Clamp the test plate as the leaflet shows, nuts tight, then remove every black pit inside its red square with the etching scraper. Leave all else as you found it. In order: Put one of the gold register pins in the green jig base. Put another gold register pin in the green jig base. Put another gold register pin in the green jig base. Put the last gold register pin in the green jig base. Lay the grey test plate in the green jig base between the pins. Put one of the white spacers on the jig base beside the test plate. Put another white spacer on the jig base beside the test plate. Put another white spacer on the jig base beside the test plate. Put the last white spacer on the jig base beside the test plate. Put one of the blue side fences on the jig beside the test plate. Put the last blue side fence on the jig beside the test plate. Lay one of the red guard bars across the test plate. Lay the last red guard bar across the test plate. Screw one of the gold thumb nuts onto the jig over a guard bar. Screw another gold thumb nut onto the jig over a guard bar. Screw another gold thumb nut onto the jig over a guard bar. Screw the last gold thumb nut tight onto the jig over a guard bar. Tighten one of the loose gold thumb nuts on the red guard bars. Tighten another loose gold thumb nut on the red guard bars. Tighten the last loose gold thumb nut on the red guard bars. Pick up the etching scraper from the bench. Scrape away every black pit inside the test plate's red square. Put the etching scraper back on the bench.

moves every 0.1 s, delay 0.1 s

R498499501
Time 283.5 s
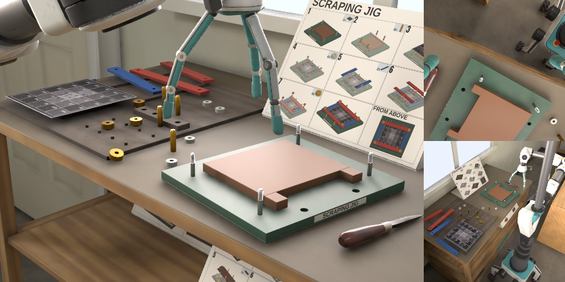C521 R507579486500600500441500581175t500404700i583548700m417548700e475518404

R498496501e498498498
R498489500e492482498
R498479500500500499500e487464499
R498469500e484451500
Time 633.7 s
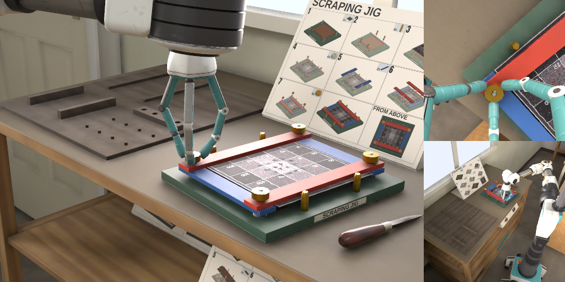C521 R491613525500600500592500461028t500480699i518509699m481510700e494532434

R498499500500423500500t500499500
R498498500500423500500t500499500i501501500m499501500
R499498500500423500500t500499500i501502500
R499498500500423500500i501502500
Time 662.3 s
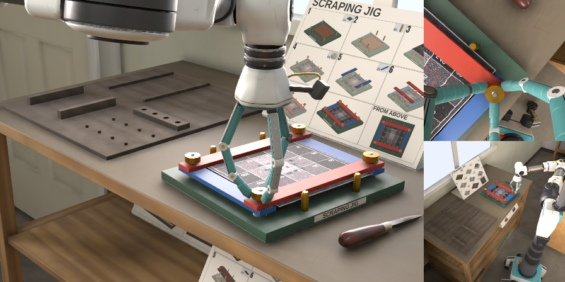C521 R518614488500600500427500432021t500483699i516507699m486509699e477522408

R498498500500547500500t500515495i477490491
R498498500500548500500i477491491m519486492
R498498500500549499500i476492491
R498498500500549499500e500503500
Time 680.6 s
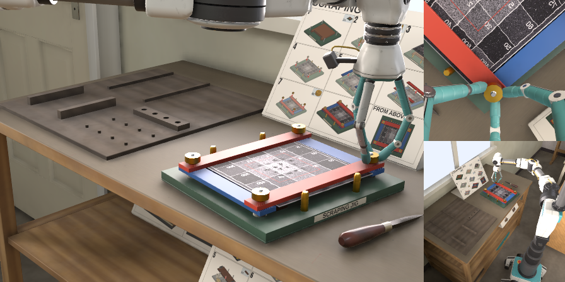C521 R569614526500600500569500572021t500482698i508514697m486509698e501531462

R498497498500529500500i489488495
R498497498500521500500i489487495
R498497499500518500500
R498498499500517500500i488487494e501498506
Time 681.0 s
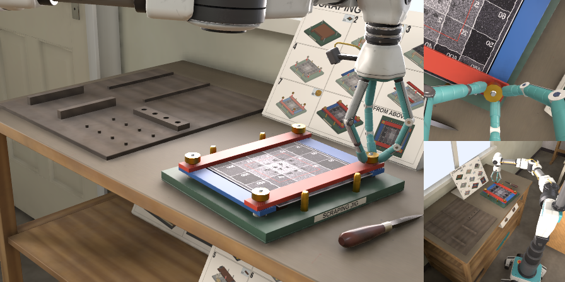C521 R570614526500600500587500549020t500481698i511512697m488509698e501531462

R497498499500517500500
R497497499500516500500i486487494m510481493
R496497499500516500500
R496498500500516500500
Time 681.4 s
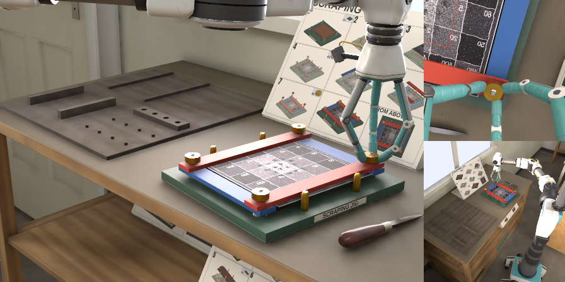C521 R570614526500600500595500533020t500481698i514509698m490510698e501530462

R497498500500497500500
Rm506480494
hold
R497498500
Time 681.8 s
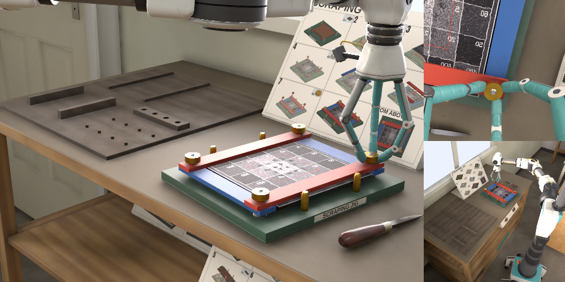C521 R570614526500600500594500535020t500481698i514509698m490509698e501530462

Ri485488494m506480494
Rt500511497i490492496m506491497
Rt500503499i498498499m501497499
Rt500499500i500501500m499500500
Rt500499500i501501500m498500500
R497498500500494500500t500498500i501500500m498500500
R497498500500477500500t500498500i502500500m498500500
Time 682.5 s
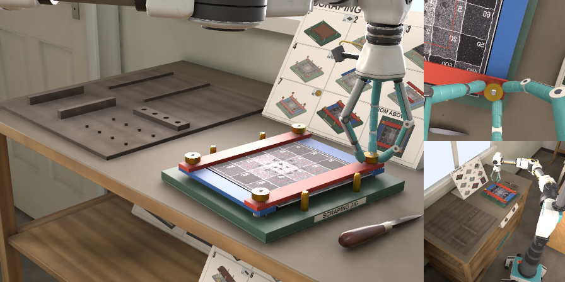C521 R570614526500600500593500536025t500478698i516511698m488512698e501530462

R497498500500458499500
R496498500500445499500t500501500
R496498500500445499500t500502500
R497498499500461500500e501499505
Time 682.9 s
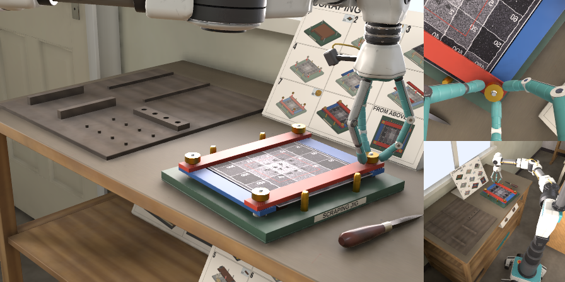C521 R569613526500600500564500577027t500478698i517511698m486512698e501531462

hold
R498498500m502499499
hold
Rm503499499
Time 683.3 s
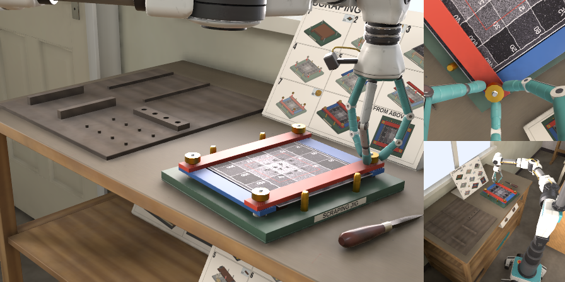C521 R569614526500600500549500587027t500479698i517511698m485511698e501530462

hold
Rm504499499
hold
R497497500
Rm505499499
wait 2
Rt500501501i499499501m498499500
Rt500506501i498498501m497499501
Rt500503501
Rt500499500i496498500
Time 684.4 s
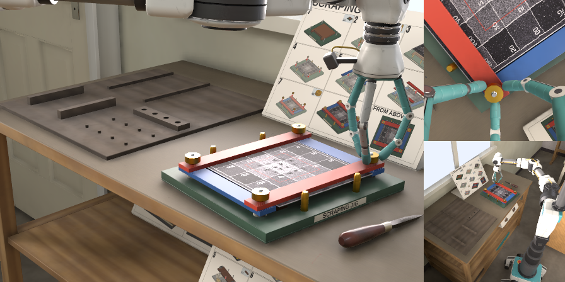C521 R569613526500600500549500587026t500481700i516509699m482511699e501530462

Ri496498500
Rt500507498i493496498m507496498
Rt500513496i488493495m513492495
Rt500512497
Rt500512496i486492494m515492495
R499498499500501500500t500514496i483491493m517490494
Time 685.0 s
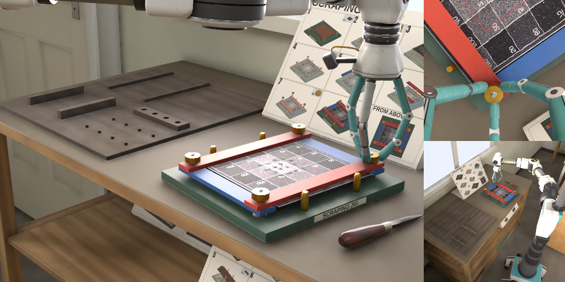C521 R569613526500600500549500587021t500483699i513507699m483510699e501530462

R499498499500507500500t500515495i482490492m519490493
R500498499500514500500t500516495i481489492m520489492
R500498500500520500500t500518494i478488490m522487491
R499498500500523500500t500520493i474487489m524485490
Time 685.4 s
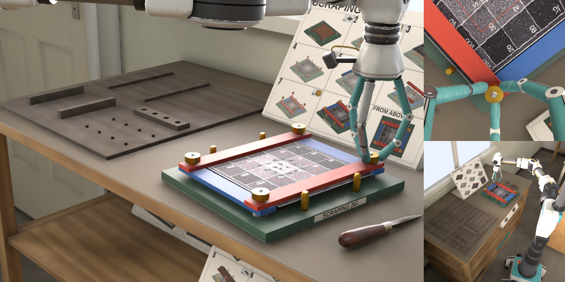C521 R569613526500600500559500581020t500483699i514506699m485510699e501530462

R499498500500523499500t500521492i472488487m524483489
R499498500500523499500i471490488m522482490
R499498500500523500500t500521493i470492488
R499498499500523500500i469493488m520480490
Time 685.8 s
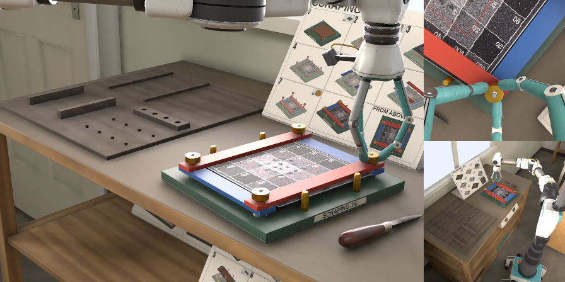C521 R569613526500600500578500563020t500484698i515503699m488512698e501530462

R499498500500517500500i469495488m519478490
Ri468497488m518477490
Ri468498488m517475489
Ri468500488m517474489
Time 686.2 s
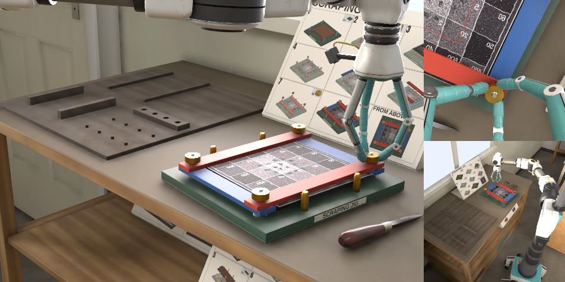C521 R569613526500600500586500551019t500484698i515502698m489514698e501531462

Rt501520493i468501488m516473489
hold
R498498499500500500500t501520493i467502488m516471489
Rt501520493i466503488
Rt501520493i466504488m515470489
Rt501520493i466504488m515469488
R498498499500500500500
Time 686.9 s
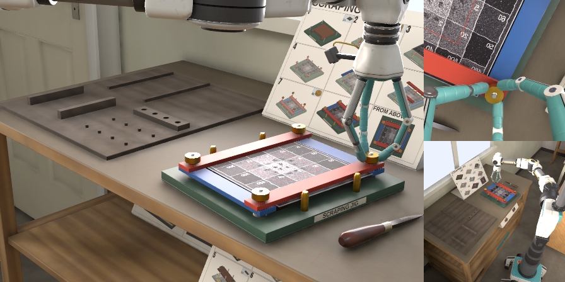C521 R569613526500600500585500552019t500485698i514503698m487513699e501531462

Rt501520493m515467488
hold
hold
R500498499500502500500t501514495i476500492m513478492
R500498498500503499500t500504499i493501498m504493498
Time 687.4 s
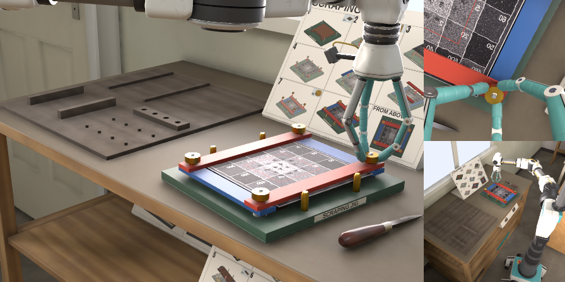C521 R568613526499600500585500553019t500485698i514503698m486513699e501531462

Rt500499500i500501500m500501500
R500498499500499499500t500499500i500502500m499501500
R500498499500481500500t500499500i500502500m498501500
R499498500500462500500t500498500i500503500m497501500
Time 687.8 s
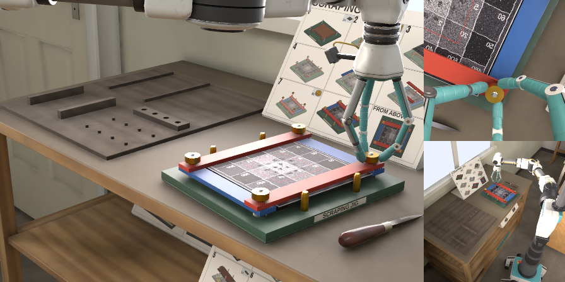C521 R569613526500600500585500552024t500482698i517503699m486514699e501531462

R499498500500447500500t500497500i501504500m497501500
R498498500500443500500t500497499i501503499
R498498500500457500500t500499500
Ri501501500
